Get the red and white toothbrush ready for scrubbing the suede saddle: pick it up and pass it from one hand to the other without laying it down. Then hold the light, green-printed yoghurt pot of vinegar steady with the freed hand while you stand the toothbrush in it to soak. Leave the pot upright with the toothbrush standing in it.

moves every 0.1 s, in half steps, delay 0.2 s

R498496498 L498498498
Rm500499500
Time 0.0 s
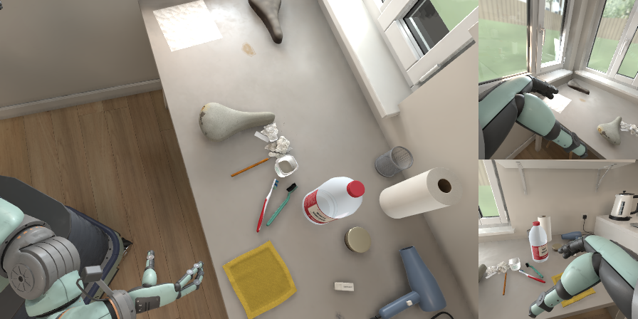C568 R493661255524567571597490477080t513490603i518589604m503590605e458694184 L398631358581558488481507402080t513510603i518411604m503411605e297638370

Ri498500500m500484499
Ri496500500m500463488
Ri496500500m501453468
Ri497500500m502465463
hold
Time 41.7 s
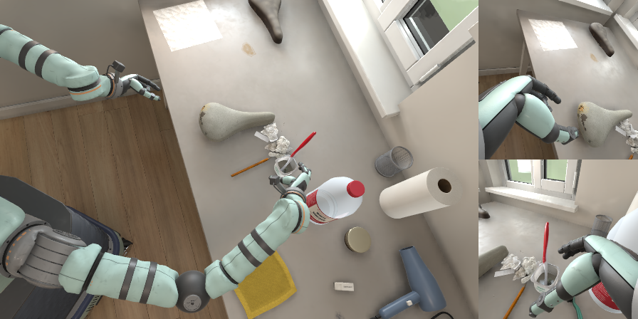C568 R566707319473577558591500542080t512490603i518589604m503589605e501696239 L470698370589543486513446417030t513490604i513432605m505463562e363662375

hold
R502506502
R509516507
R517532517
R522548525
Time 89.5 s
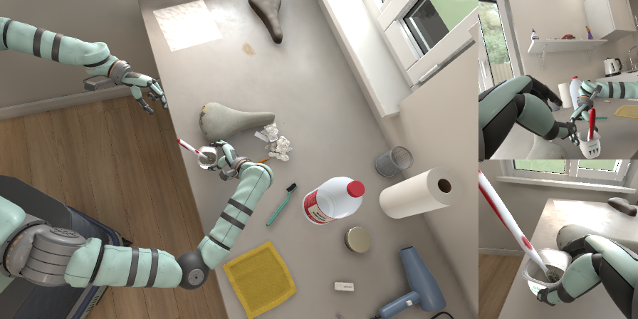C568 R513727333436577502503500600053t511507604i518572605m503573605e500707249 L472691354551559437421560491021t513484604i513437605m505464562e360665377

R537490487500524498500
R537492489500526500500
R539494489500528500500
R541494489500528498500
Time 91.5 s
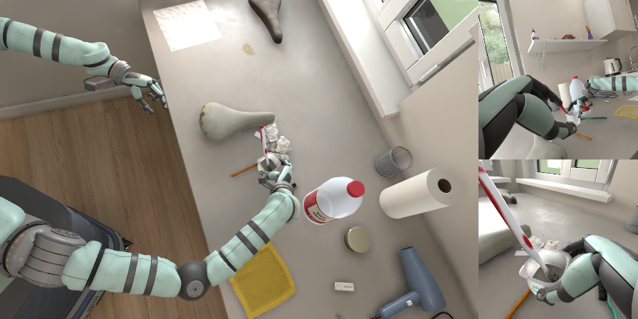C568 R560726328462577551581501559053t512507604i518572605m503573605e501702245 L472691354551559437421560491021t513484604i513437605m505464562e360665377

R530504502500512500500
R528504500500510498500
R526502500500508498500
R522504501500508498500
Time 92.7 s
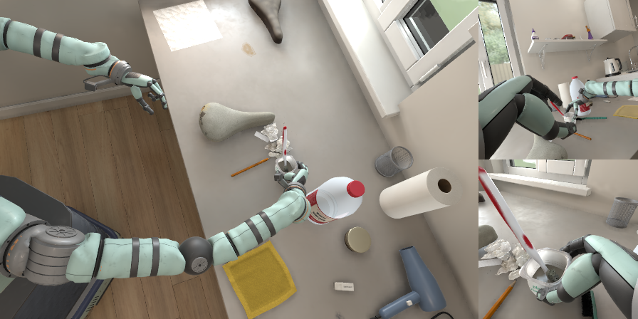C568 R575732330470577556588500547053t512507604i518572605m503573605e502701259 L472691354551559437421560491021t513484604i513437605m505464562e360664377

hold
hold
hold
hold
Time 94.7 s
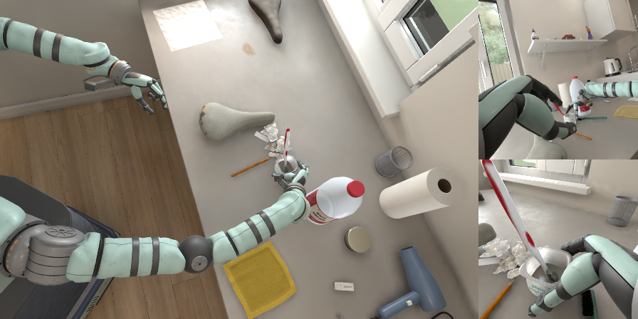C568 R575733330470577556588500547080t513490603i518589604m503589606e502702259 L472691354551559437421560491021t513484604i513437605m505464562e360665377

hold
hold
hold
hold
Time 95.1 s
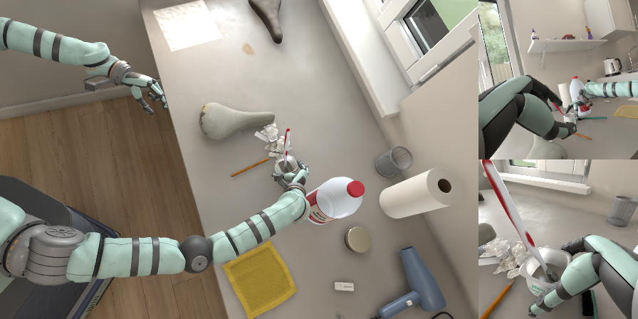C568 R575733330470577556588500547080t513490603i518589604m503589606e502702259 L472691354551559437421560491021t513484604i513437605m505464562e360665377

R494494498
R494490498
R496486496
R496476496
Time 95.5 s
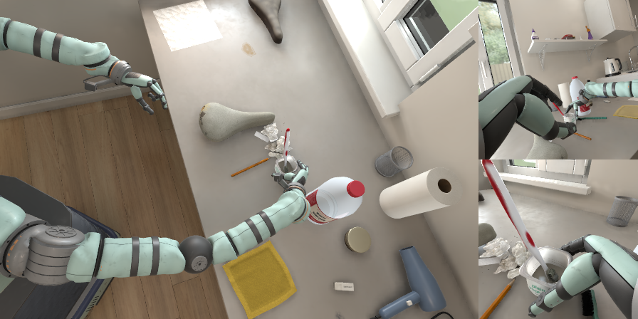C568 R575733330470577556588500547080t513490603i518589604m503589606e502702259 L472691354551559437421560491021t513484604i513437605m505464562e360665377

R496468498
R496460496
R494454494
R489450487
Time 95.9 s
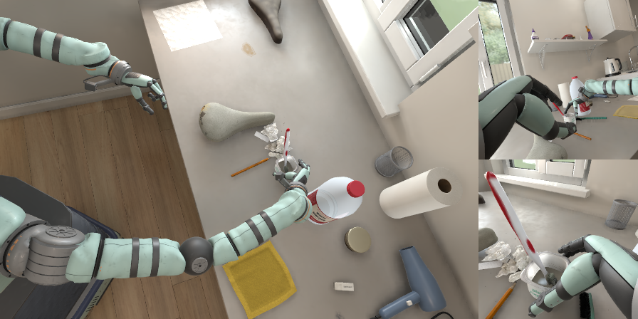C568 R575729330470577556588500547080t513490603i518589604m503589606e503700258 L472691354551559437421560491021t513484604i513437605m505464562e360665377

R483446481
R476440472
R472440466
R467444462
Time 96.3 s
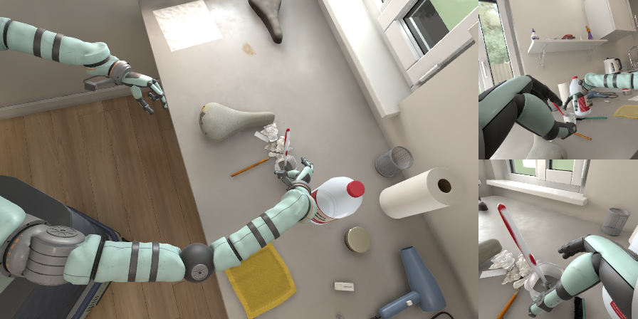C568 R573719327470577556589500546080t513490603i518589604m503589606e503696253 L472691354551558437421560491021t513484604i513437605m505464562e360665377

R465446462
R459448457
R453452453
R457460461
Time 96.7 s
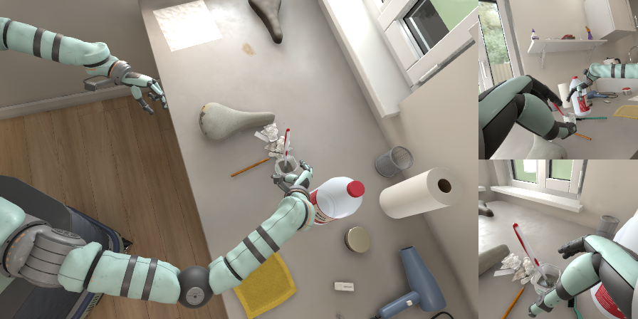C568 R567707320471577556589500546080t513490603i518589604m503589606e502691240 L472691353551558437421560491021t513484604i513437605m505464562e360665377

R468472470
R483484483
hold
R496496498
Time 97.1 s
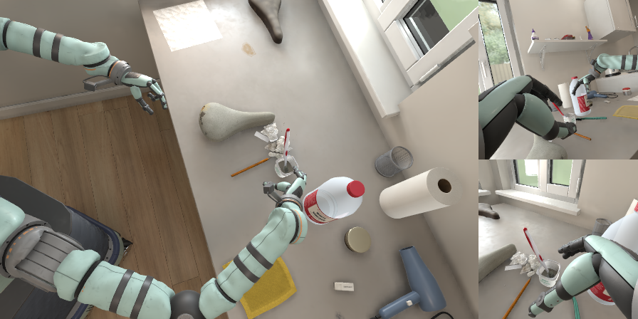C568 R559699312471577556589500546080t513490603i518589604m503589606e499687228 L472691353552558437421560491021t513484604i513437605m505464562e360665377

hold
hold
hold
hold
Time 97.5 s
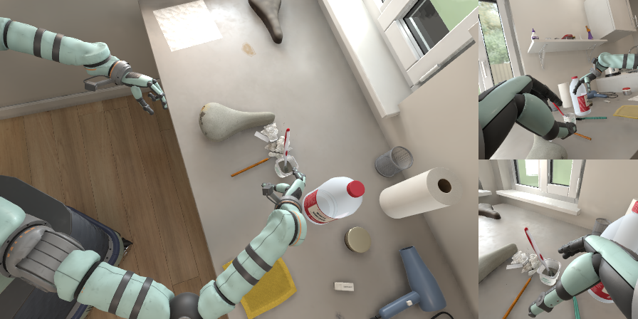C568 R559699311470577556589500547080t513490603i518589604m503589606e499687227 L472691354551559437421560491021t513484604i513437605m505464562e361665377

hold
hold
hold
hold
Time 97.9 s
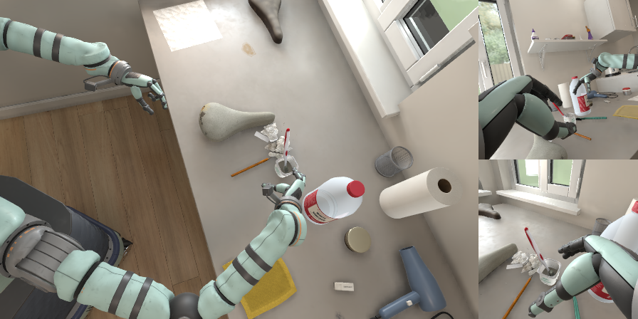C568 R559699311470577556588500547080t513490603i518589604m503589606e499687227 L472691354551559437421560491021t513484604i513437605m505464562e360665377

hold
hold
hold
hold
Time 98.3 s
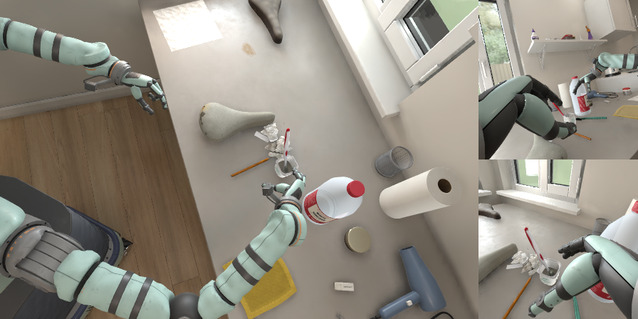C568 R559699311470577556588500547080t513490603i518589604m503589606e499687227 L472691353551559437421560491021t513484604i513437605m505464562e360665377

hold
hold
hold
hold
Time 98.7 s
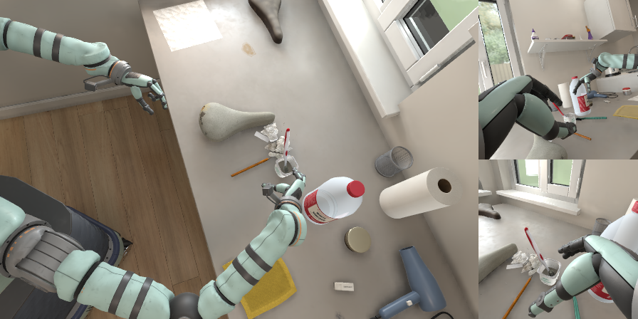C568 R559699311470577556588500547080t513490603i518589604m503589606e499687227 L472691353551559437421560491021t513484604i513437605m505464562e360665377

done
